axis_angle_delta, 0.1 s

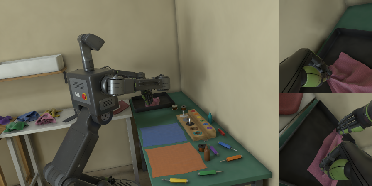R 519 55 40, 14 -13 -98, 69 73 0, 0, tips 14 48 123, 22 51 126, 4 44 123, -13 47 122, -28 49 109. L 665 169 48, 1 0 -100, -91 -41 0, 0, tips 12 -45 124, 22 -50 125, 3 -51 127, -13 -47 122, -28 -48 110. Base. Camera -694 -1220 663, 64 71 -29, 71 -69 -12

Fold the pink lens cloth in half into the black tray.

right position: -0.7 0.4 -0.3; rotation: 0.31 0.40 -0.87 1.9; thumb: 0.7 3.5 -2.2; index: -0.3 -2.5 -1.3; middle: 0.2 -0.7 -0.5; ring: 0.0 0.1 0.0; little: 0.0 0.0 0.0
left position: 0.1 0.8 -0.3; rotation: 0.15 -0.64 0.76 0.1; thumb: 0.9 -3.9 -2.4; index: -0.3 2.1 -1.1; middle: 0.2 1.4 -0.8; ring: 0.0 0.0 0.0; little: 0.0 0.0 0.0
base: 0.0 0.0 0.0
